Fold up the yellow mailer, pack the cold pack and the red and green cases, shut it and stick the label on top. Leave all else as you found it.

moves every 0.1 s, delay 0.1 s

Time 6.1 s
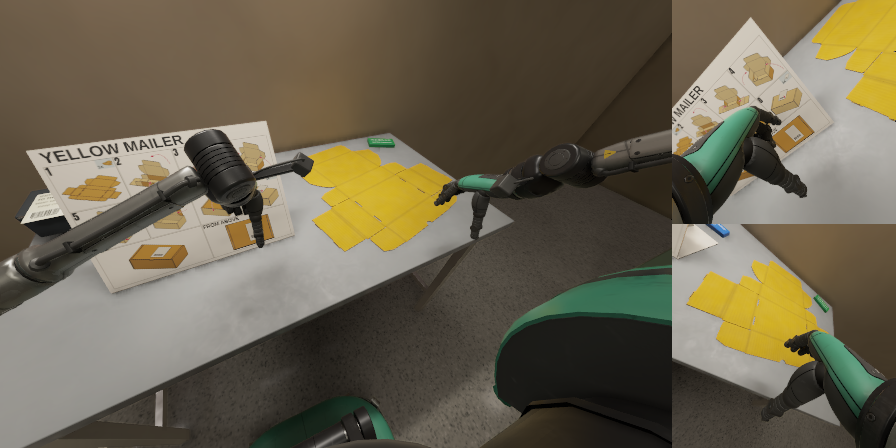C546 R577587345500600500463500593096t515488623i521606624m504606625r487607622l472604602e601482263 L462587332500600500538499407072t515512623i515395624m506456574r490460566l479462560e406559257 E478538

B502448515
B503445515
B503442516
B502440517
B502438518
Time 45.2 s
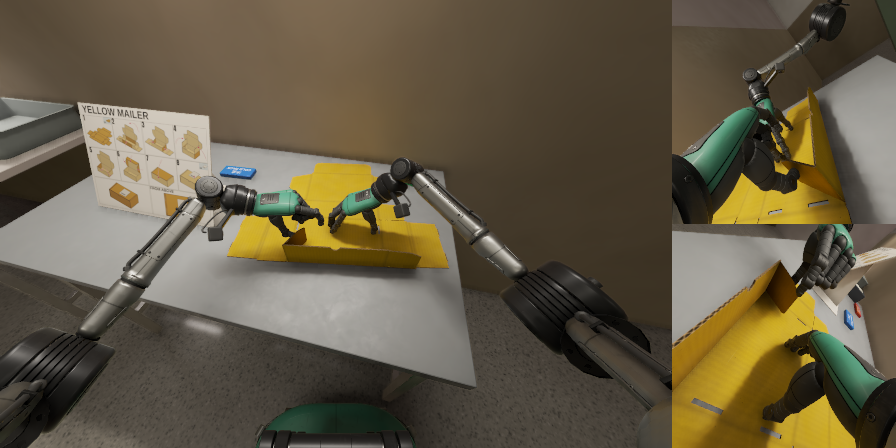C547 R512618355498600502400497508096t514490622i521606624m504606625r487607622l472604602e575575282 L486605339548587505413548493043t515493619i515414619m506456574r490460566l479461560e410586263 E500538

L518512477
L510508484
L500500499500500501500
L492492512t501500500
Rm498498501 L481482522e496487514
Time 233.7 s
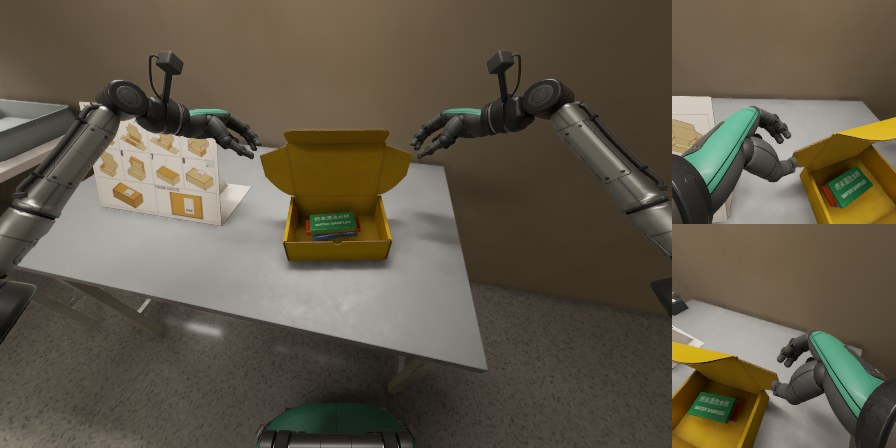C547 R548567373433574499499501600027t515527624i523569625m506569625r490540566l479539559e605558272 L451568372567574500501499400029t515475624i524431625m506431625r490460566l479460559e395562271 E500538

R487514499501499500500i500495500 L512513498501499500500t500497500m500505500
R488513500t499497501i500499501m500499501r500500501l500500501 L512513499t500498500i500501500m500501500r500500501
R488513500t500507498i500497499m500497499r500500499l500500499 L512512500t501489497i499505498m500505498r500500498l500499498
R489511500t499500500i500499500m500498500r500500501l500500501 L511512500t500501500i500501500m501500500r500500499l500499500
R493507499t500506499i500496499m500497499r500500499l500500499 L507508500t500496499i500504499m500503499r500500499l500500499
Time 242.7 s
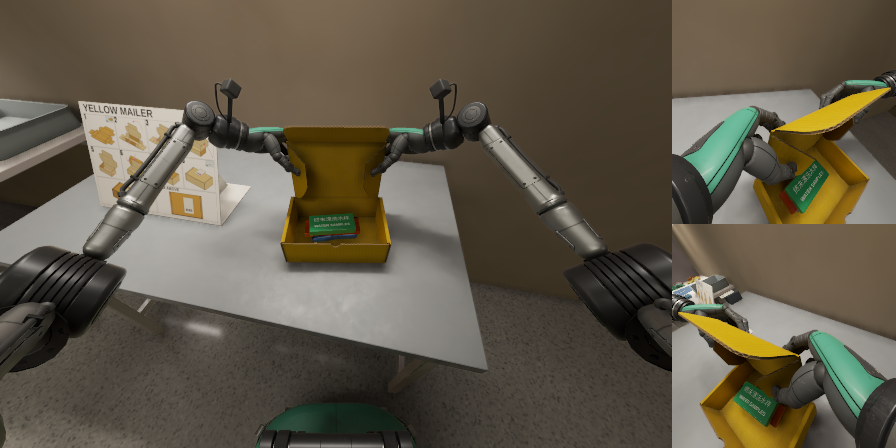C547 R520574369428564474470504595038t512520624i523574625m506573624r490541564l479539558e590564281 L479575369572564472467495406039t512480623i524426625m506426625r490460564l479460558e413566282 E500538

R498500502500504500500t503508500i500496500m500496500 L502499502500496500500t503494500i500503500m500503500r500499499l500500499
R498500502500504500500t503509498i500495499m500495499r500500498l500501498 L502499503500496500500t503493500i500504500m500504500r500500498l500500499e496499498
R499499502500505500500t504509498i500495499m500494499 L502499502500495500500t503491499i499505500m500505499l500500498e496499498
R500499502500505500500t503510498i499494499m500494499 L500500502500495500500t503490499i499505500m500505499e496500497
R500499502500505500500t503509498i499494499m500495499r500500499 L499499502500495500500t503490498i499506499m500505499
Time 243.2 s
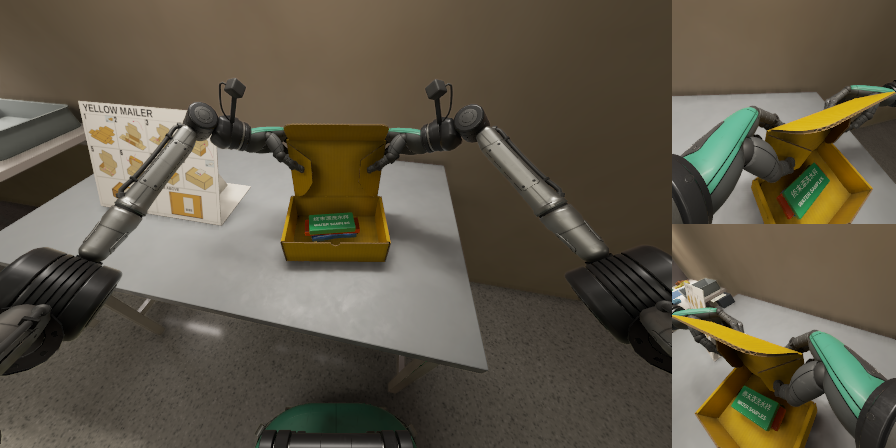C547 R520574370426564480477504597024t513528623i523568624m506566624r490541561l479540555e591564280 L480575371573564477474495403025t513472623i523432625m506432624r490459562l479460556e411566281 E500538

R501500502500504500500t503510498i499494499m500496499l500500499 L499500502500496500500t503490498i500506499m500506499r499499499
R501500502500504500500t503511498i500493499m500496499 L499499503500496500500t503490497i500508498m500506499
R502499502500504500500t502511497i500493499m500495499r500501499 L499500503500496500500t503490497i500508498m500505499l500500499
R502499502500503500500t502511497i499492499m500494499 L498499501500497500500t502489497i499509498m500505499r500500499
Rt501512496i499491498m500493498 L498499500t502489497i499508498m500505499
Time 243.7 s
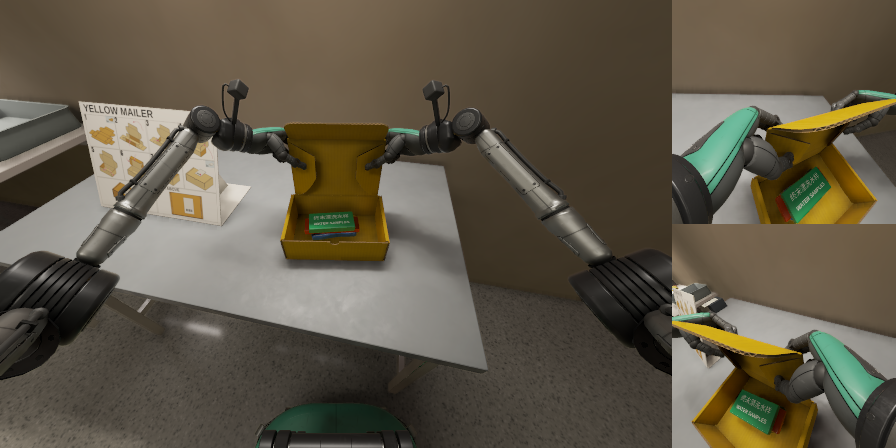C547 R519575372425564484483504598012t515535622i523563624m506561623r490542560l478540555e592565279 L480576372575564482481495402013t514466622i524437624m506438623r490459561l478460555e411567280 E500538

Rt501512496i499491498m500493498l500500499 Lt501489497i498509498m500505499r500500499
Rt501513496i499491498m499493498r499500499 Lt501488496i499509497m500506498l500499499
Rt501512496i499491498m499493498 Lt501488496i499509498m500506498r500499499
Rt501514495m499493498 Lt501488496i499509498m500507498
Rt501516494i498489497m500492497r500500499 Lt501486495i498510497r500499499
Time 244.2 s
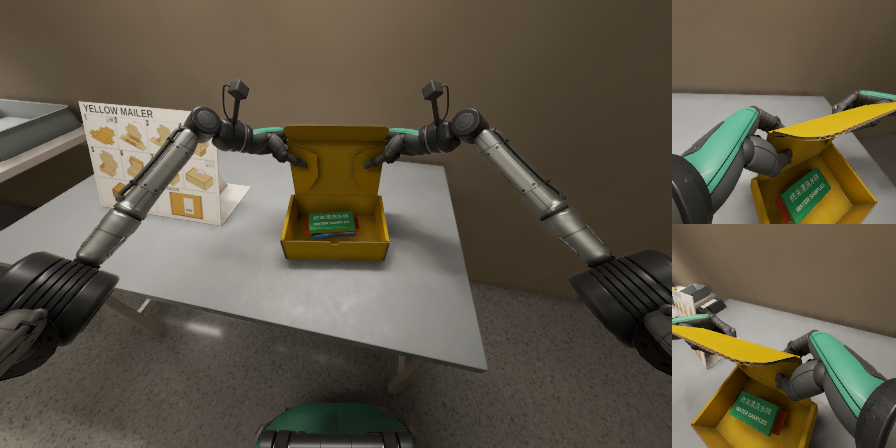C547 R519575372425564485483504599005t514538622i524559624m506557623r490542559l478540554e592565279 L480576372575564482481495402005t514461622i524441624m506443623r490458559l478459554e411567280 E500538

Rt501519493i498489496m500491496l501501499 Lt501484494i498511496m499508497r500500499l501500499
Rt501520492i498488496m500490496r500501499 Lt501482493i498512496m499509496
Rt502522491i498487495m499489495r500501499 Lt502481492i498513496m499510496r500500499
R502500498501500500500t502523490i498486495m499488495r500501499l500500499 L498499498502500500500t502480492
R502500492508500500500t502525489i497486494m499488494 L497500492508499500500t502478490i498514494m499511495r500499499l500500499
R502501484515500499500 L497501485515499500500t502476489i497515494
R502502479519500499500t502527487i497484493m499486493r500500499 L497502480519500500500t502474488m499512494r500499499
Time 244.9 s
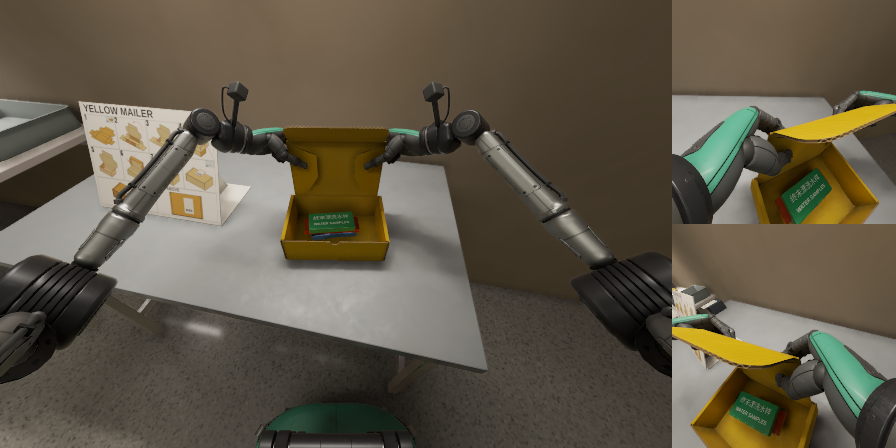C547 R519575370425565489484498599004t514538623i523558625m506556624r490543558l478541552e595567275 L480576370575565487482502402003t514462623i524443625m506444623r490458558l479459552e407570275 E500538

R502502478520500499500e522511472 L497503479520500500500
R502504479520500500500t502528486i497483493r500500499l500501499e520509472 L496505480520500500500t503473487i497517493m500513493r500500499l500499499
R501506480520500500500 L496506481520500500500t503472487i498518493m500514493
R501508481520500500500 L496508481520500500500
R502510481520500499500 L497511481520500500500
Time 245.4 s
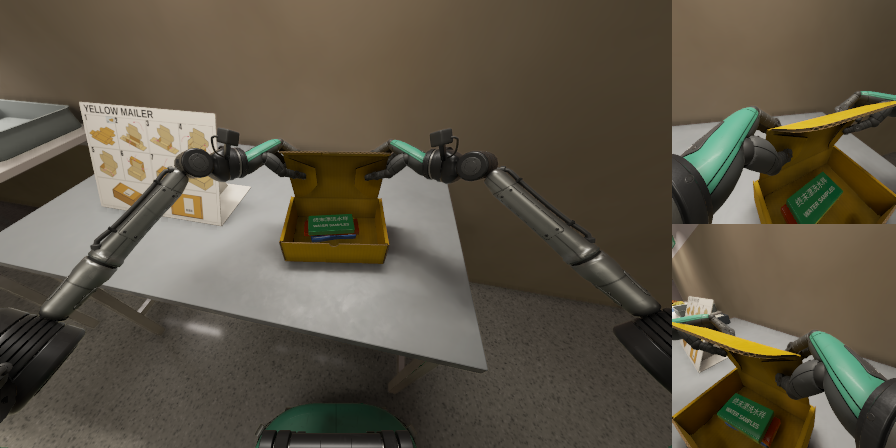C547 R519577361425565512484465592003t514539623i522558625m503555624r490543557l478542551e604573262 L480578361575565510482535408003t514461623i524442625m504444624r490457557l478458551e400579261 E500538

R502511482520500499500 L497512482520501500500
R502512484520500499500 L497514483520501500500
R501513486519500499500 L498515485519500500500
R501514487518500499500t501528486m502486492r500501499e502511480 L498515487518500500500t501472486i495518492m502514492r500500499
R500515488518500499500e485531474 L497517488518500500500
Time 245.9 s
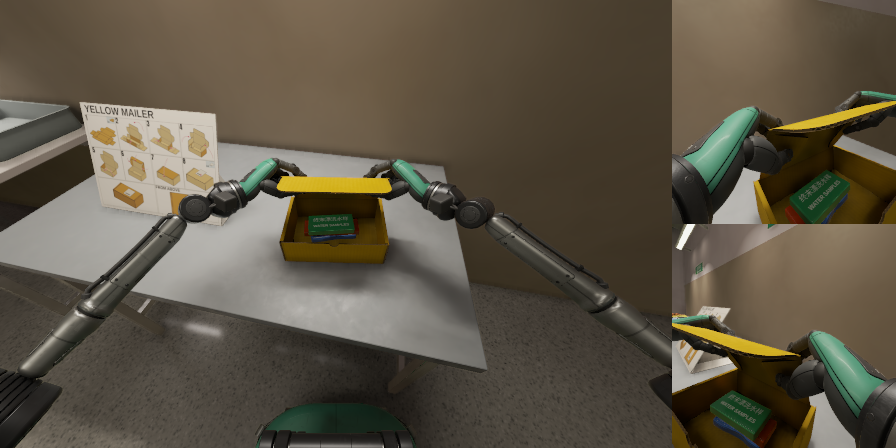C547 R519581353426558533483436575003t514538623i522558625m503555624r490543557l478542551e608577251 L479583354576557531482564425003t515461623i526442626m503445624r490457557l478458551e400587248 E500538

R501515489518500499500 L497518489518500500500
R502512492514500500500t499528486m497487493 L496515492514500500500
R503507497 L497510497t501472486i495518492m504515492
hold
hold
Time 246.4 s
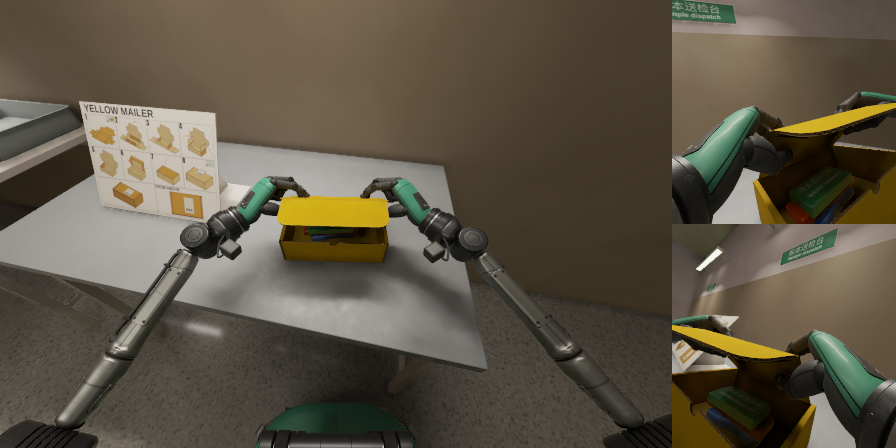C547 R519586349426550545483421559003t514538623i522557625m508556624r490543556l478542551e595592240 L479587350577548542483579441003t514461623i524442625m505445624r490457556l478458551e410596239 E500538

L500500501500500500500t499472486m498512493
hold
hold
hold
Rm498486492 Lm500513493
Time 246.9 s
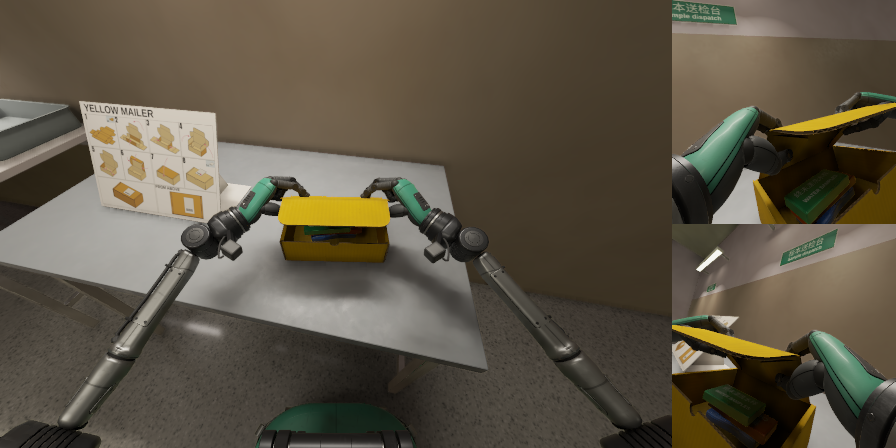C547 R519586349426550545483421559003t514538623i522557625m509556624r490543556l478542551e595592239 L480587349577548542483579441003t514461623i524443625m505445624r490457556l478458551e411596239 E500538

L500500500500500500500
hold
R502501500500500499500
hold
Lt499481492i498512495m500509495
Lt500495499i499503499m500502499
Lt500501500i500499500m500499500
Lt500501500i500498500m500499500
Rt498528487i498485494m496485492 Lt500501500i500498500m500498500
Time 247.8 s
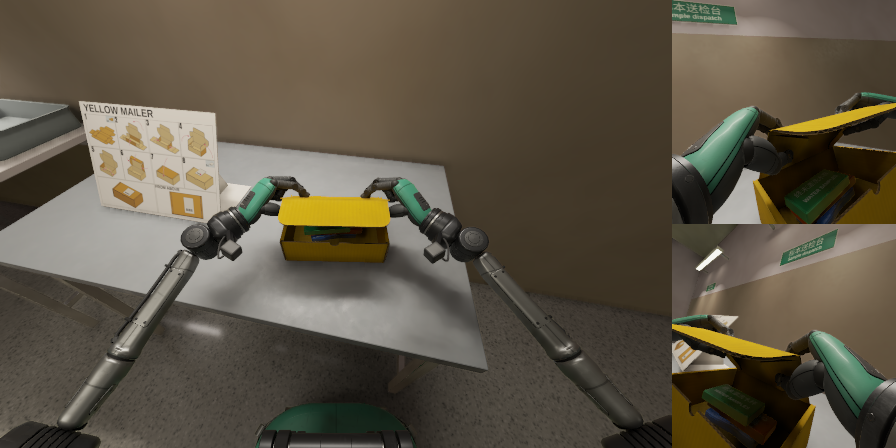C547 R519586349426550546483421559004t514538623i522557625m509556624r490543556l478542551e596592239 L480587349577548542483579441007t514464624i524441626m505443624r490457556l478458551e411596239 E500538

L501500501t499502500i500498500m500498500
Lt499503499i500497499m500496499
R502502501t500527487i499483493 Lt499503499
Li500498500m500498500
Lt499500499i500500501m500500501
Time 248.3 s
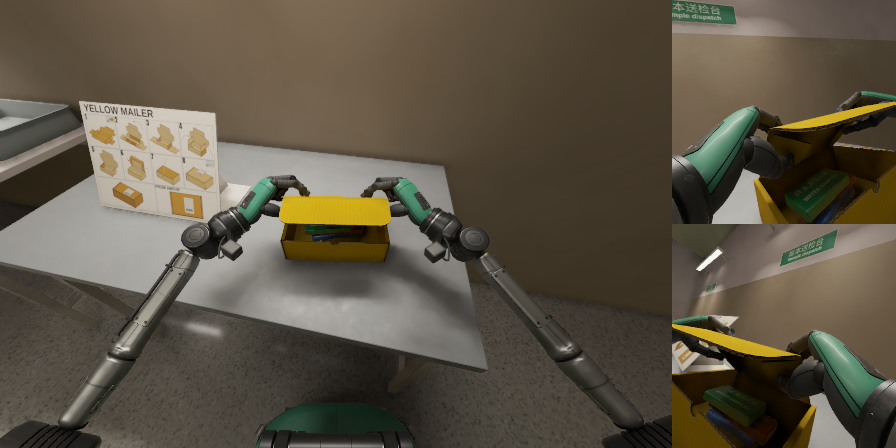C547 R519586349426550545483421559003t513538623i525558625m502555624r490543556l478542551e596592239 L480587350577548542483579441017t514470623i524437625m505439624r490457556l478458551e411597239 E500538

Rt499528486i496485493 L498499499t500505499i500495500m500495501r500502502l500501501
L491497496500500501500t500512500i500490500m500488501r500502506l500501503
L484495493t501519500i500484500m501483501r500500505l500502503
L480491491t501524499i500482500m501481500r500501503l501502506
L480488490499500501500t501523499i500482500m501481500r500500502
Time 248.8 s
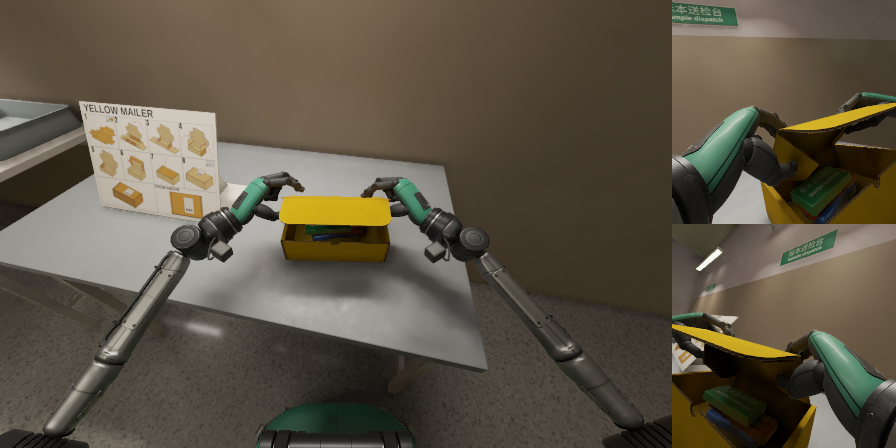C547 R519586349426550545483421559003t512538623i523558625m502555624r490543556l478542551e596592239 L474585347576548543483579441051t514488623i524422626m506422625r490459561l478460555e408595236 E500538

L479486491497500504500t501512501i500486500m500485500r500500503l500500503
L479484494494500508500t500503501r500499503l500500502
Rt499527487i497484493m503485492 L484484499490500511500t500497501r500500502l500500502e450453512
L490482503488499513500m500499500r500500502
L496479506487498514500
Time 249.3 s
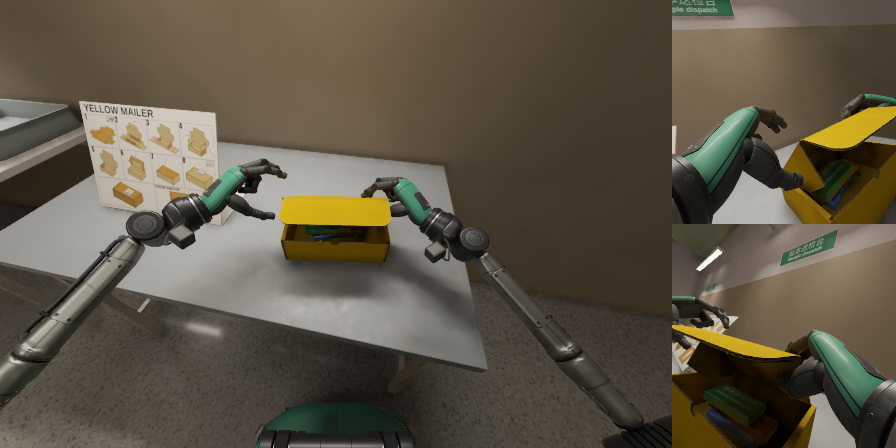C547 R519586349426550545483421559003t511538623i522558625m501554624r490543556l478542551e596592240 L465578345568564536472568432076t515499624i524408626m506408625r490459565l478461559e388577239 E500538

L502474508487498514500r500501501
Rt499527487i499483493m504485491 L510469510487497514500
L518465511486495513500
L528462510487494513500
Rm498486492 L536462508487493512500
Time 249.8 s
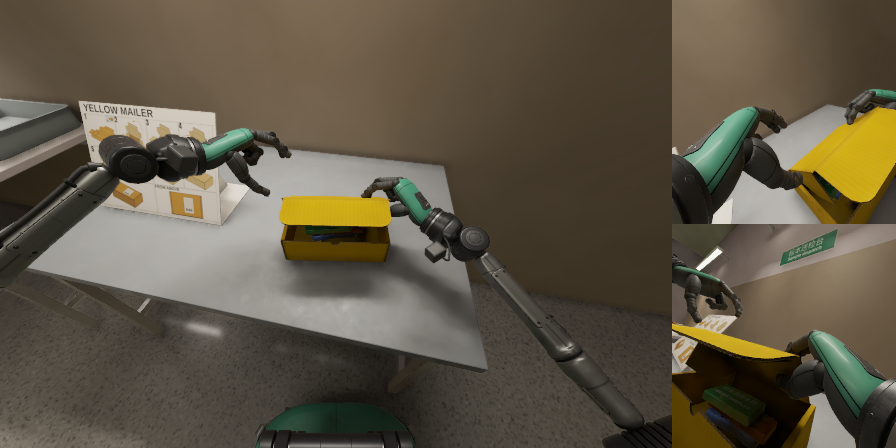C547 R519586349426550546483421559003t514538623i524557625m508555624r490543556l478542551e596592239 L470563349549585522463542417076t515498624i524408626m506408625r490460566l478461560e387564258 E500538

L542467504488492512500
Rt496528486i497485493m497487492 L545475501488491512500
L543486496488491512500
Rm500486492 L539498492488491513500
L533509489489491513500
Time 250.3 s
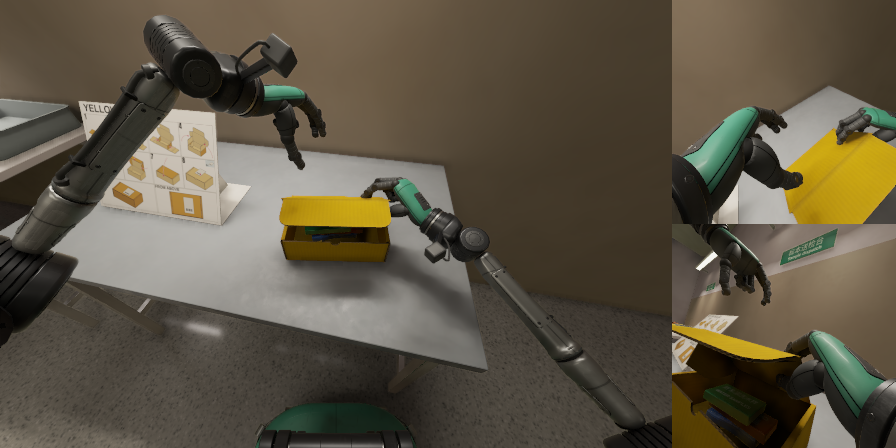C547 R519586349426550545483421560003t513538623i524558625m506555624r490543556l478542551e596592239 L490553348527596508470516406076t515498624i524408626m506408625r490460566l478461560e408556284 E500538

L528517487489491513500
L523524484489492513500
Ri497485494m497487493 L519530482489492513500
L515535481489492513500
L510533482491493512500
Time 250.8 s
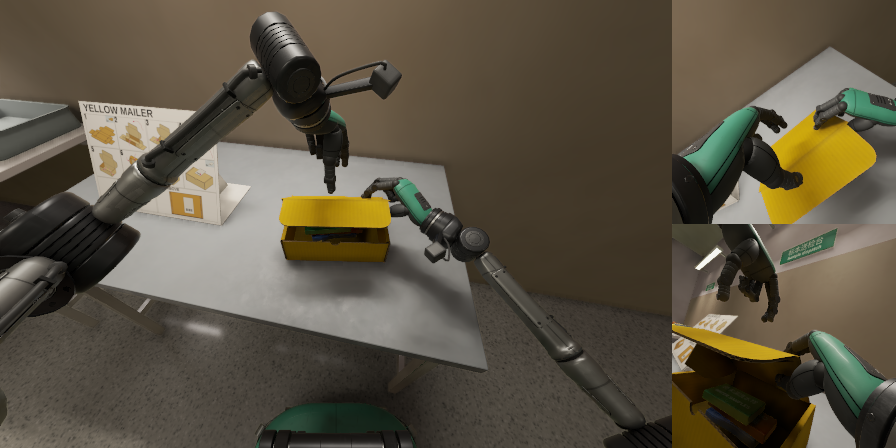C547 R519586349426550546483421560004t513538623i524557625m509556624r490543556l478542551e596592239 L501566339504600491484492402076t515498624i524408626m506408625r490460566l478461560e423553292 E500538

L505521489495496507500
hold
hold
hold
L506509503496500501500
Rm497486492 L511518506493501501500t500498500i500502500m500502500
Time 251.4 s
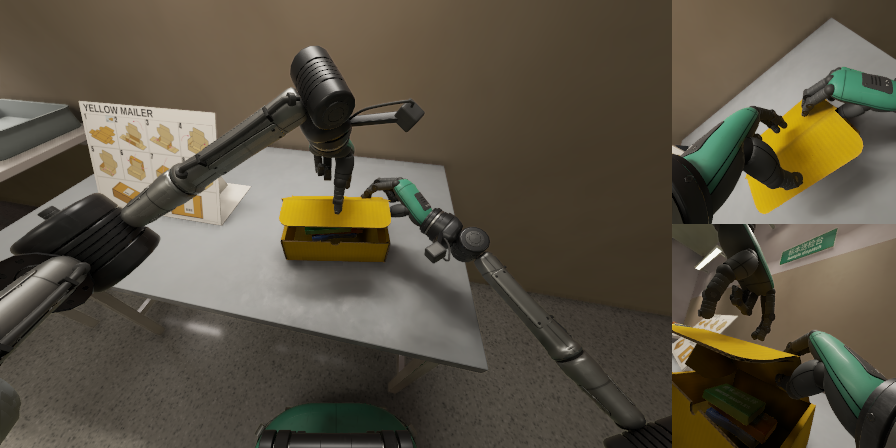C547 R519586349426550545483422560004t513538623i524557625m509556624r490543556l478542551e596592239 L502572336498599487488487402076t515498624i524408626m506408625r490460566l478461560e427554293 E500538

L511520506492501501500t500495501i500501500
L507515503495501500500t500490501i500503500m500504500r500500498l501500498
L503509500499501500500t500496500i500503500m500504500r500500501l501500500
Rt497528487 L501507499504501499500t500497500i500501500m500501500r499500500
L500506499508500499500t501491500i500504500m500505500r500500499l500500499
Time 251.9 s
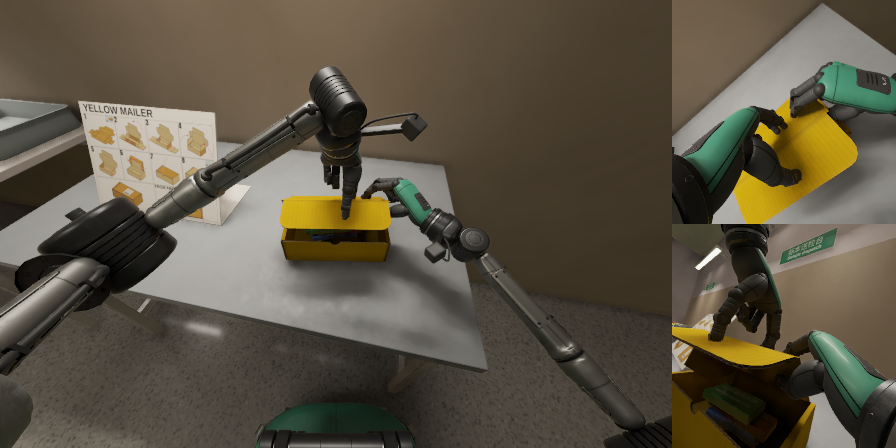C547 R519586349427550545483422560004t513537623i524557625m510555624r490543556l478542551e596592239 L506579338497598479487478403068t515494625i524410626m506411625r490460565l479461559e430556293 E500538

L499507498511500498500t501482499i499508500m500508499r500500497l500500497
L499505498508500499500t501481499i499508500m500509499
Rt498529486i497488495 Li499508500r500500497l501499497
Lt500491499i500507500m500506500r500500497
Lt500495500i500505500m500504500l501499498
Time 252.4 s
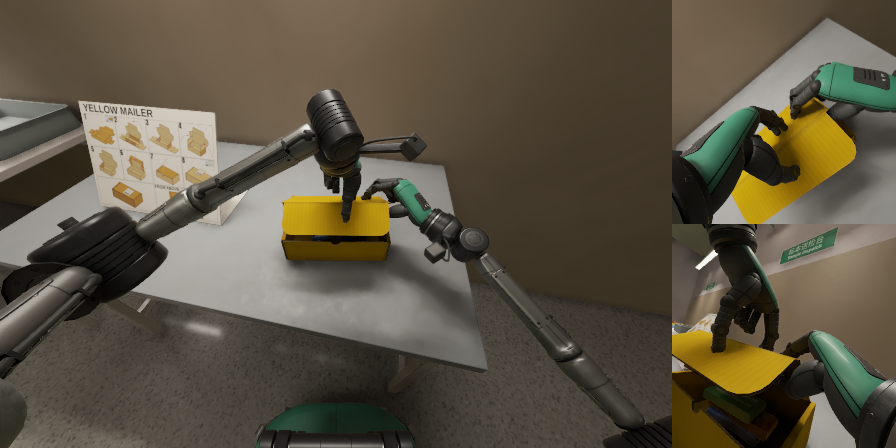C547 R519587349426550545483422560004t513537624i524556625m509555624r490543556l478542551e596592239 L506581338499600490486490401059t515487625i523414626m506414625r490460562l479460556e427558291 E500538

L499502499500500500500t501493499m500506500r500500497l500500498
Rt499530485 L499505499505500499500t501486498i500508499m500509499l500500498
L499508499510501499500t501483498i500509500m500510499r500499497l500500498e488504495
L499509498512501499500t501488499i500506500m500507500l500499498
L499510498512501498500t500495500i500502500m500503500r499498499l500499499
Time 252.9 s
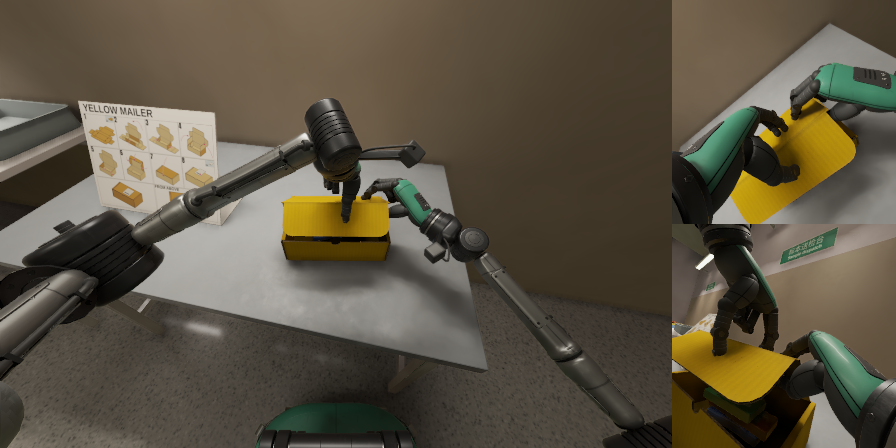C547 R519587349427551545483422560004t513537624i524556625m509555624r490543556l478542551e596592239 L506582338500600500486500401055t515486624i524417625m506417625r491460558l479460553e423559290 E500538

L499510499512502498500r499499501l500500501
L499509500513502498500r499499502l500500502
L499508501513502498500
Rt501530485m496486492 L499507502513503498500r500500502l500500502
L499506502513504498500
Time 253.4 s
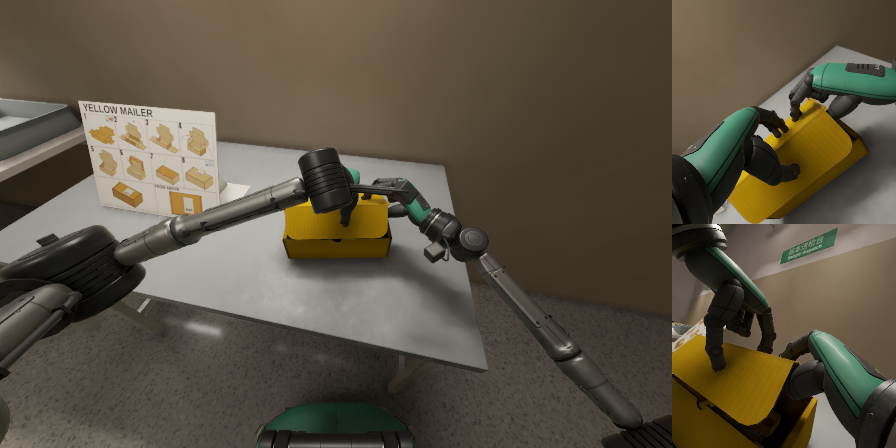C547 R519587350427550545483422560003t512536624i524555624m509555624r490543556l478542551e595592239 L506585339504597522483523404053t516486624i523418625m506419624r490458559l478459554e417563286 E500538

L498505503513504497500i500499500
L498505503513504497500
Rt503531486i498490496m496485492 L499505503512504498500
L499504502508502499500
hold
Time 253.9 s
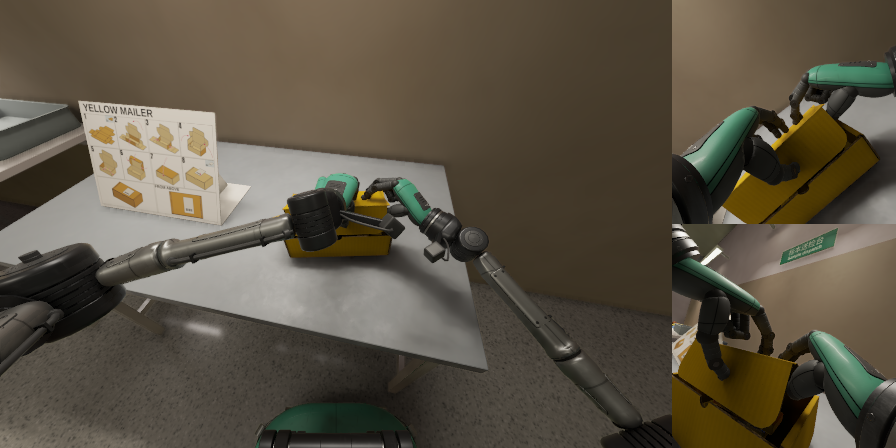C547 R519586350427550546483421559003t511537623i524555624m507555624r490543556l478542551e595592239 L506586340510591541478542412051t516484624i523418625m506419624r490458560l478459555e412566281 E500538

hold
hold
R500500500500500500500 L500500500500500500500
Rt505530485m499486492
hold
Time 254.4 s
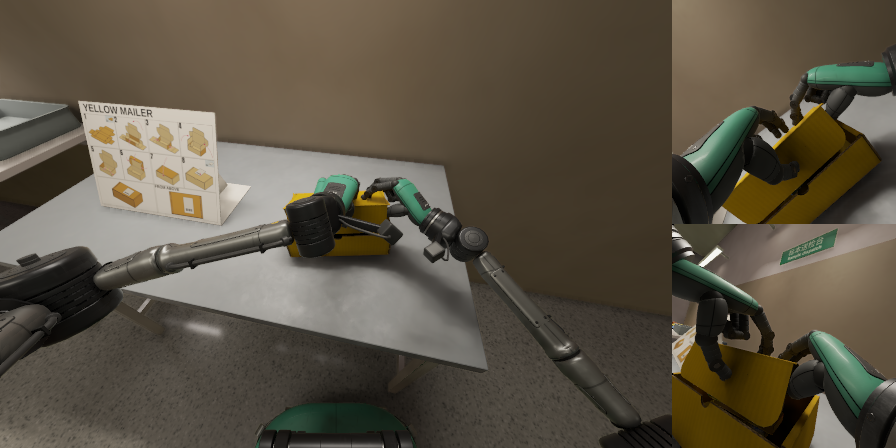C547 R519586350427550546483421559003t511537623i524555625m506555624r490543556l478542551e595592239 L506586340511590542478543412050t516483624i523418625m506419624r490458560l478459555e412566281 E500538

hold
hold
hold
R500499497 L498501501496498501500
L497502501493497502500
R500499497t507530485i498489495 L497502502499499501500
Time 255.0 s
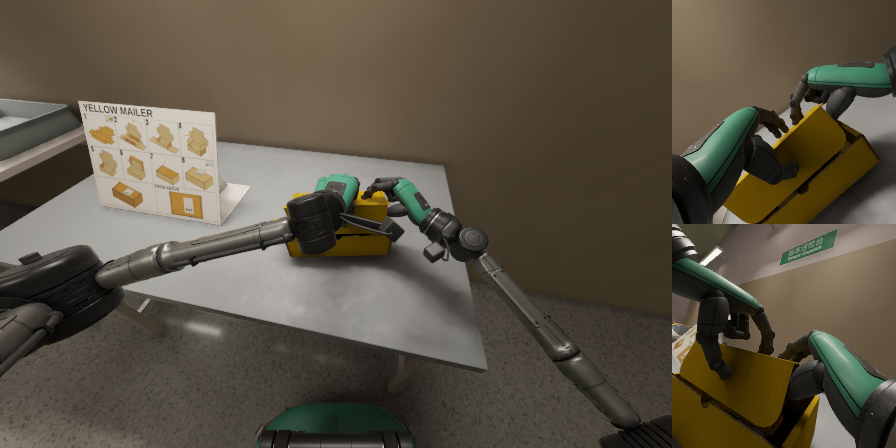C547 R519586349427550546483421559003t510537623i524555625m504555624r490543556l478542551e595592239 L506586340509592537479538410049t516482624i523418625m506419624r490458560l478459555e413566282 E500538

R500499498 L497503503506502499500
L497503502507502498500
hold
hold
hold
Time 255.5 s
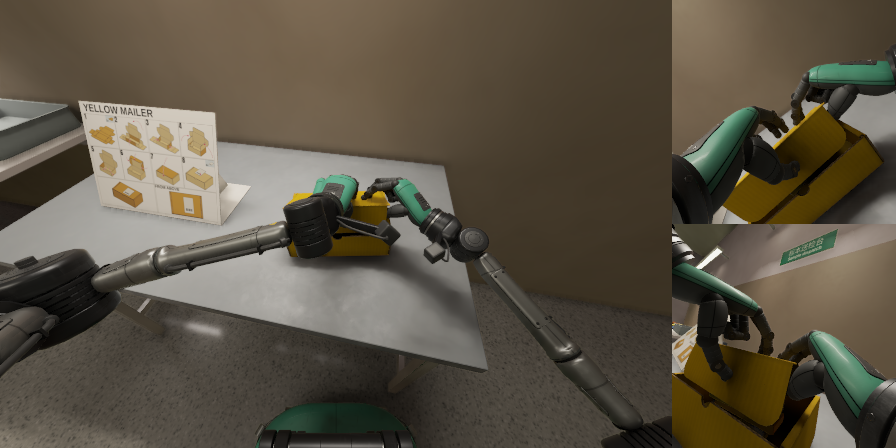C547 R519586349427550546483421559003t511536623i524554624m504555624r490543556l478542551e595592239 L506587340511590542478544413049t517483624i523418625m506419624r490458560l478459555e411567281 E500538

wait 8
Rt508531485
hold
hold
L499503503
L499504504
L498504504
L498504504
hold
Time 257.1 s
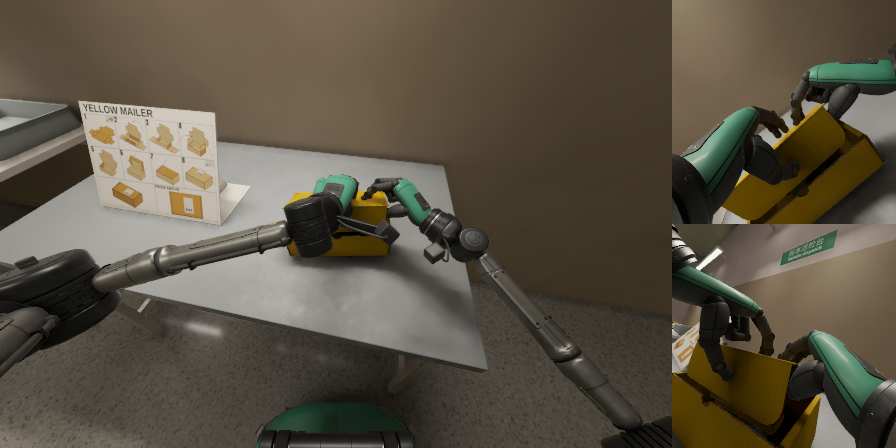C547 R519586349427550546483421559003t511536623i524554624m504555624r490543556l478542551e595592239 L505587341511590542478544413049t517483624i523418625m506419624r490458560l478459555e411567281 E500538

hold
hold
hold
hold
Rt508532485i497489495
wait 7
R501501498502499500500 L499505501503500500500
R501503496504500500500 L499508499505499500500
R501504495505500500500t509532484i497488494 L499510498506499500500
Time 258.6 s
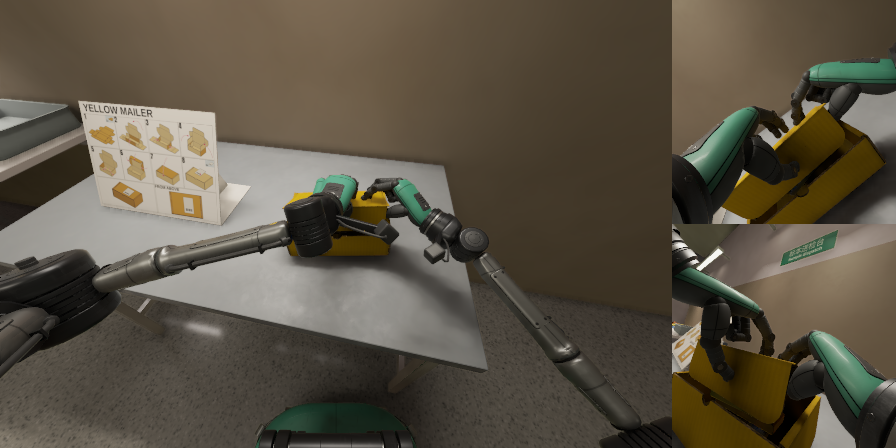C547 R519587349426549546483420557003t511536623i524554624m504555623r490543556l478542551e592595237 L505588341511589544478545414049t517483624i523418625m506419624r490458560l478459555e411568280 E500538

R500504495505500500500 L498509498507500500500
R500504496505500499500 L498509499507500500500
R500504496505500499500 L498509500506500500500
L499507501
R501501498
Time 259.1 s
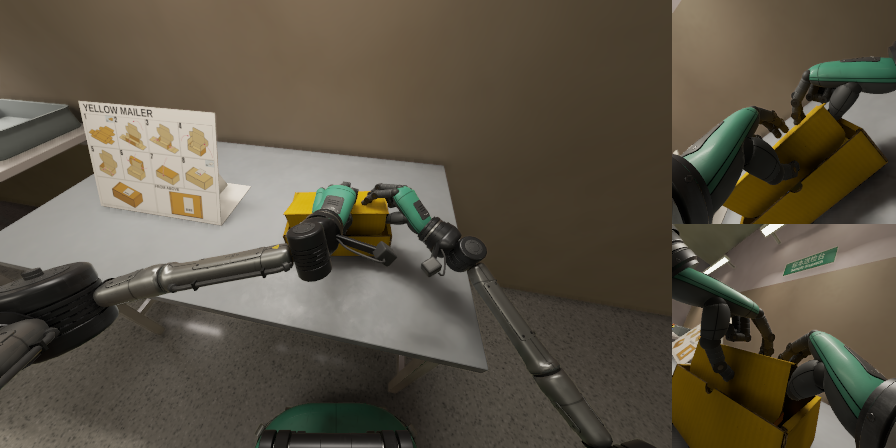C547 R519589348427545551482415550003t512536623i524554624m504555623r490543556l478542551e585599234 L505591340512585552478553418049t517483624i523418625m506419624r490458560l478459555e410570278 E500538

hold
hold
hold
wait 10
R500500500500500500500
hold
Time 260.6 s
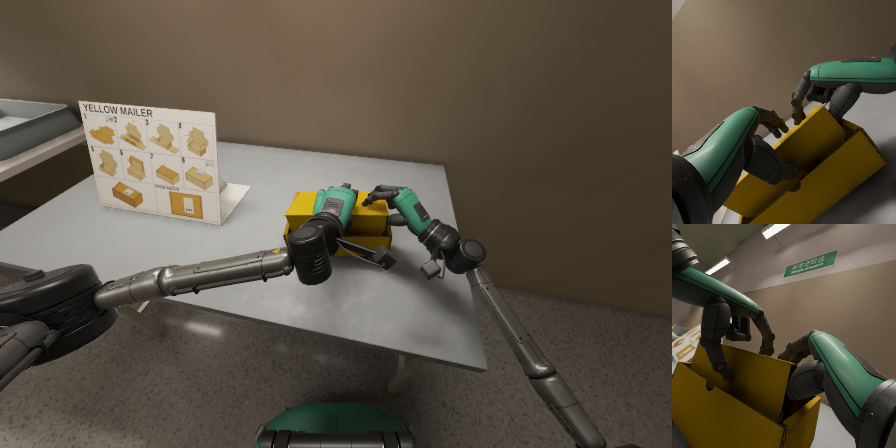C547 R519590348427545551482415549003t512536623i524554624m504554623r490543556l478542551e584599233 L506591340512584552478554418049t517482624i523418625m506419624r490458560l478459555e410571278 E500538

hold
L498502501
Rt507527488i497490495m501489494
Rt503511497i499496499m501496498
Rt500499500i501500500m499500500
Rt500499500i501501500m499501500
Rt500499500i500502500m499502500 Lt499496499i500505500m500504500
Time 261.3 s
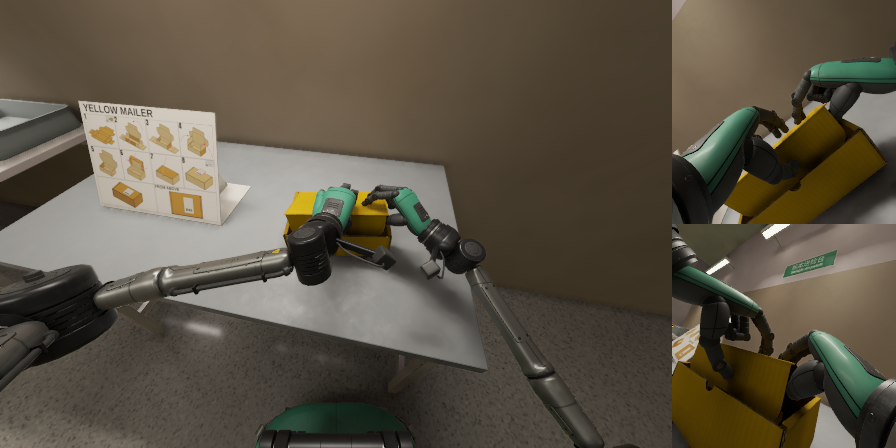C547 R519590348427545551482415549006t511533624i524555624m505555623r490543556l478542551e584600233 L505591340512584552478554419048t517482624i523418625m506419624r490458560l478459555e410571277 E500538

Rt502501499i500503500m500503500
Rt503500499i500504500m499505500 Lt499496500m500504500
Rm500503500 Lt499496500i500503500m500503500
Rt503501499
Rt503502499
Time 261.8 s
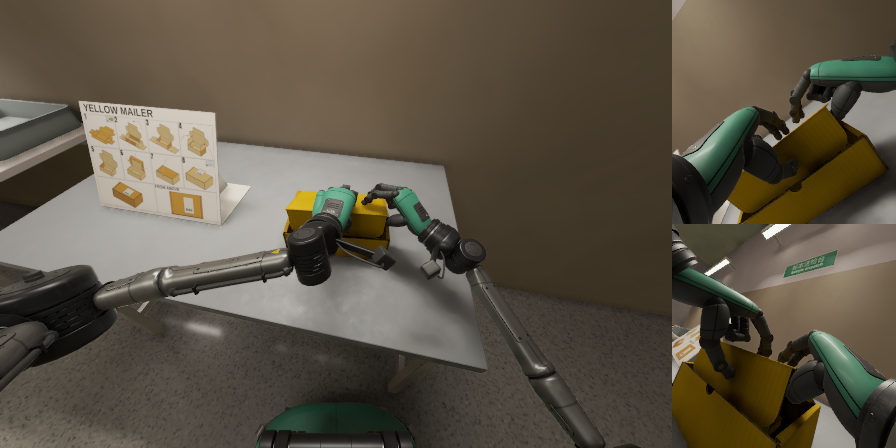C547 R519590348427545551482415549016t510528624i524559624m504559623r490543556l478542551e584599234 L505592340512584553478554419041t516479624i523423625m506424624r490458560l478459555e410571278 E500538

R501499499t504500499i500504501m500503501r500499502l500499501
R505496496t506494500i500510501m501510502r500498503l501498503
R509492492t506487500i500516501m501516502r500498507l501498506
R514490490t506481500i500519501m501520501r500499504l501499504
R517491489t505481499i500516500m501516500
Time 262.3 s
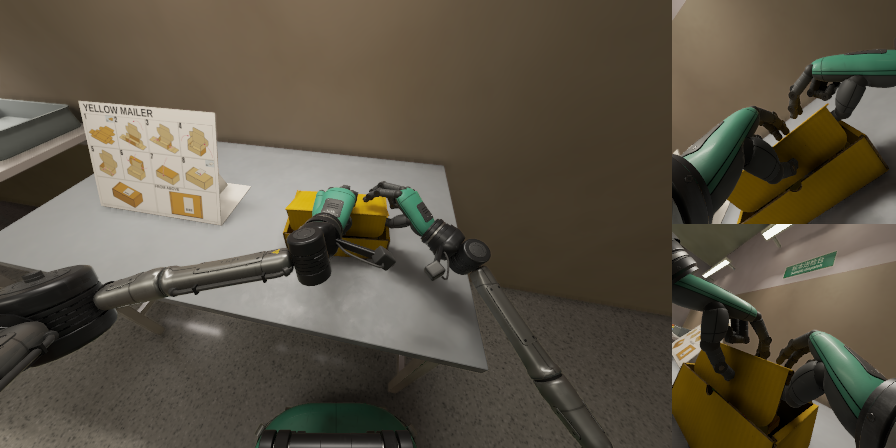C547 R522588346427545551482415549038t514519624i524571625m505571625r490541561l478540555e587598231 L505592340512584553478554419041t516479624i523423625m506424625r490458560l478459555e410571277 E500538

R526489489t505485499r500500502l500500502
R534488488t503490499m501504500
R541486489t500497500
R542487490t497505501r500500502l500500502e516490487
R529491494t496508501e512493492
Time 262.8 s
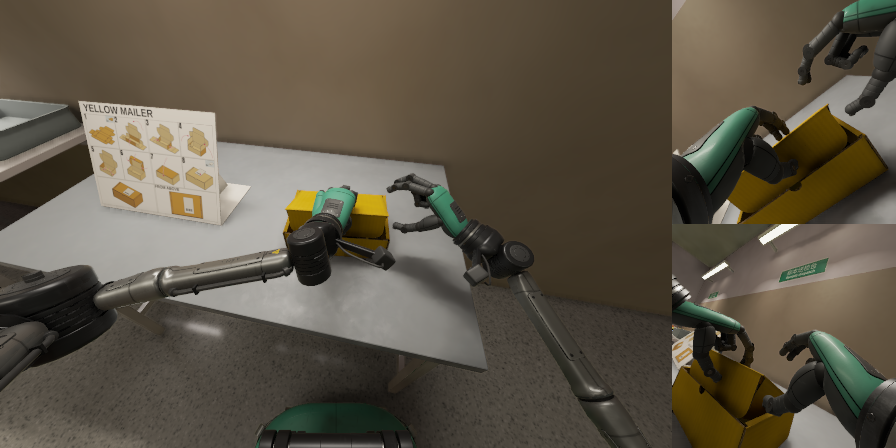C547 R538581340427545551482415549068t519501623i524584625m506584625r490541564l478540558e594595224 L505592340511584553478554419041t516479624i523423625m506424625r490458560l478459555e410571278 E500538

Rt497507501e505497497
R501500500r500499501l501499501 L499500502501500500500
hold
Rr500499501 Lt500494500i500503500m500503500
hold
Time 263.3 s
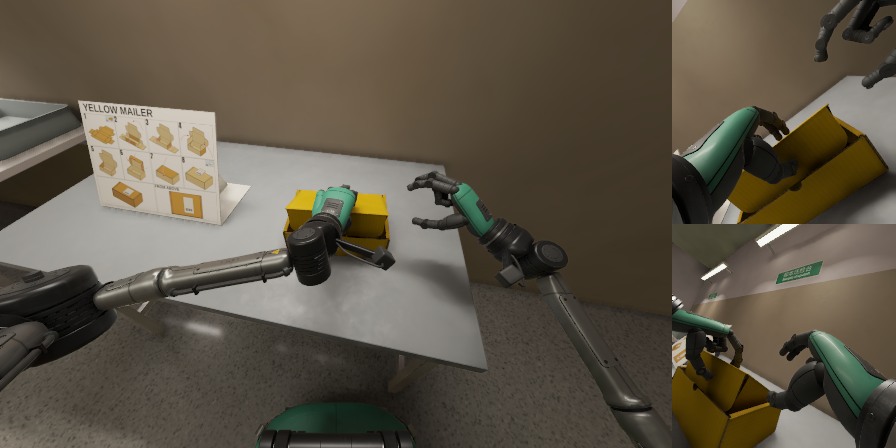C547 R543580339427545551482415549060t515509624i524584625m506584625r490540566l479539560e596594223 L505592340512584553478554419041t516479624i523423625m506424625r490458560l478459555e410571277 E500538

hold
hold
R499501501
hold
hold
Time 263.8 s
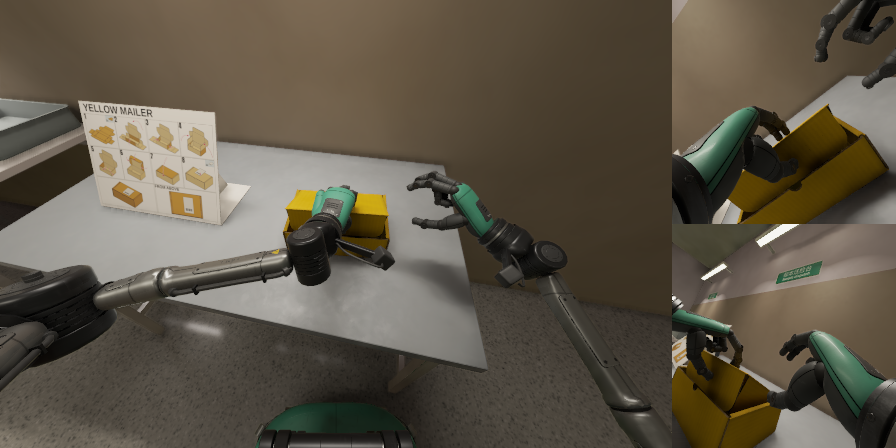C547 R543580339427545551482415550060t515509624i524584625m506584625r490540566l479539560e595594223 L505591340511584553478554419039t516479624i524423625m506425625r490458560l478459555e410571277 E500538

hold
L499503499498501500500t500497500i500502500m500501500
L499505497496503500500t500499500i500501500m500501500
L499506496495504501500t500501500i500499500m500499500
L499506496495504501500t499501500i500498500m500499500
L499506496494503500500t499500500i500498500m500498500
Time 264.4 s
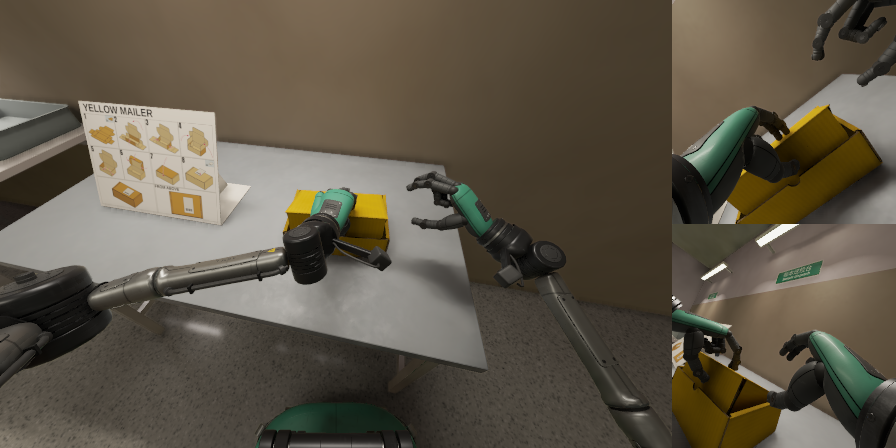C547 R543580339427545551482415550060t515509624i524584625m506584625r490540566l479539560e596594223 L505593339513587548475550417044t518481625i524421626m506423625r490458560l478459555e408570277 E500538

L500508495494503500500t499502500i500498500m500498500
L500509495495502501500t499509500i500493500m500493500r500500502l500500501
L500511495495501502500t499512500i500489500m501489500r500501503l500500502
L500511497496500501500i500490499m501489499r500502503
L501511498496500501500i500493499m501491499r500501503l500500502
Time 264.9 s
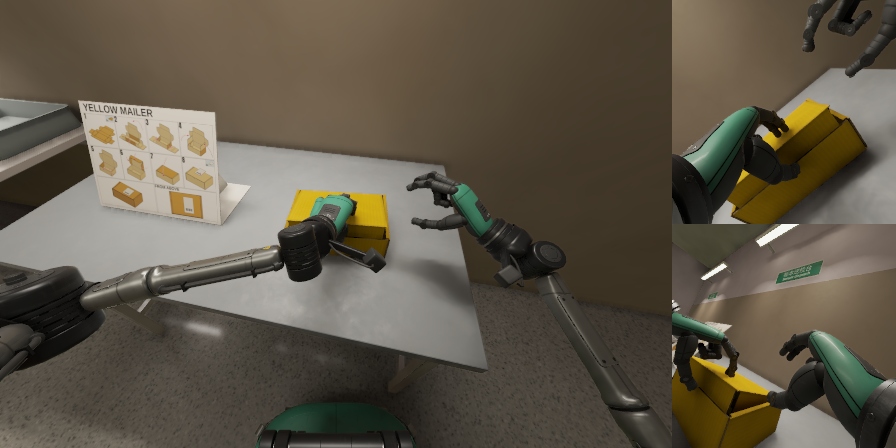C547 R543580339427545551482415550060t515509624i524584625m506584625r490540566l479539560e596594223 L504598336513591540471542414063t516490625i524412626m506413625r490459563l478460556e408570276 E500538

L500510499497500501500
L500509500497500501500m500502501r500500502
L500508500m500505501l501500501
L501507500r500500501
L500506500i501500500m500505500l501501501
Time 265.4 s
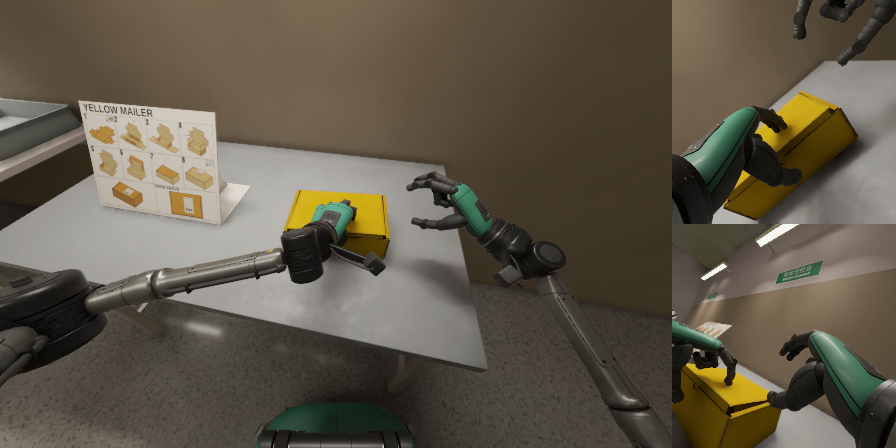C547 R543580339427545551482415550060t515509624i524584625m506584625r490540566l479539560e596594223 L504602335512592536471538412070t515494625i524408625m507409625r490460566l478460558e408571276 E500538

L500504500i500504500m500505500
Li500505500m500506500
Ll500501501
Lm500506500
Lm500507500
R500500498 L500499499
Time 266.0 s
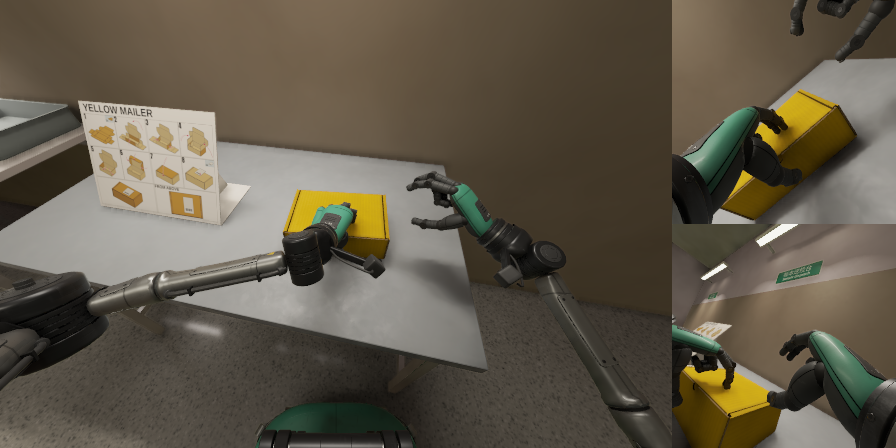C547 R543580339427545551482415550060t515509624i524584625m506584625r490540566l479539560e596594223 L505603335512592537471539412068t515494625i524412625m506410625r490460566l478461560e408572275 E500538

R500499488 L499485495m499507500e498491505
R500499477 L496468492
R501499470 L489460491m500499500
R500500470 L481465491m500496500
R500500481 L471471494
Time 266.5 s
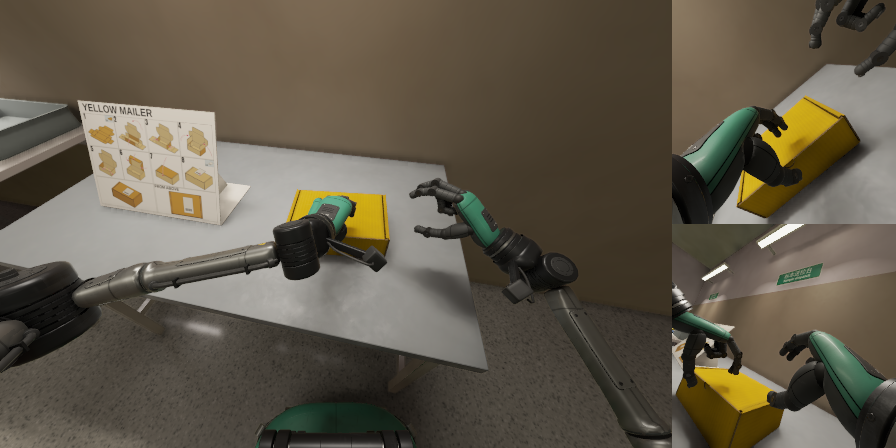C547 R543580330427545551482415550060t515509624i524584625m506584625r490540566l479539560e595593212 L502592332512592536471538412064t515494625i524412625m506416625r490460566l478461560e404566276 E500538

R499500493 L467476496m500497500
L477486498
L491495499
L500499500
hold
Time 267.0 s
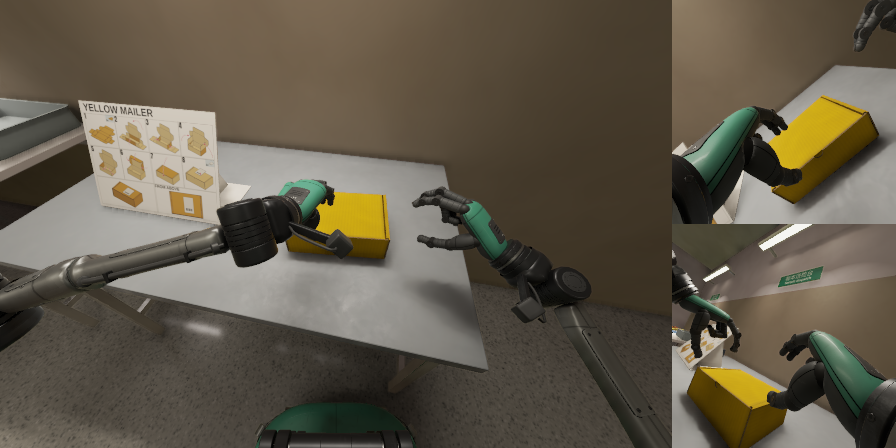C547 R543580327427545551482415550060t515509624i524584625m506584625r490540566l479539560e594593210 L491584331512592536471538412066t515494625i524412625m506413625r490460566l478461560e396561272 E500538

hold
R500499500
hold
hold
R500499499
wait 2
